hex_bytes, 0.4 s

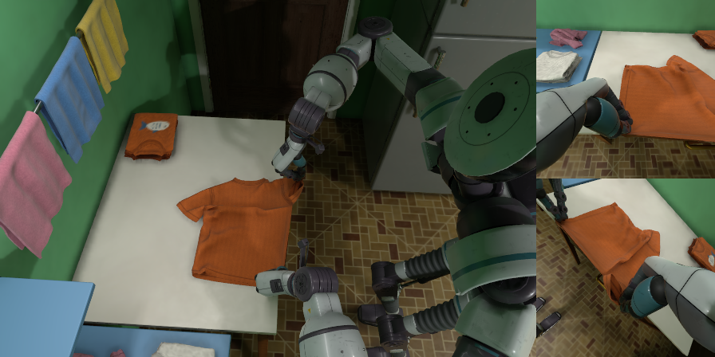R 113 1047 775, 41 91 8, -89 42 -18, 0, tips 19 48 153, 27 61 154, 6 61 155. L 39 1121 462, 12 85 51, 95 -26 20, 0, tips 19 -49 154, 30 -60 154, 6 -63 156. Base. Camera 1963, 1 81 59, 100 -1 0

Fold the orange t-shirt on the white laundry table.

7CB914614800800800FFF8008008008008008008008008008687EF7677D2808808FFF800800800800800800800800800800800800
